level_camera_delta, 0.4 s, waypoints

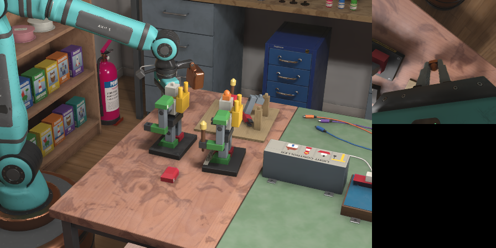R -64 889 1753, 0 100 1, -39 -1 92, 20. Camera 937, 0 48 88, 100 0 0

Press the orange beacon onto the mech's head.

R509353441499515501480
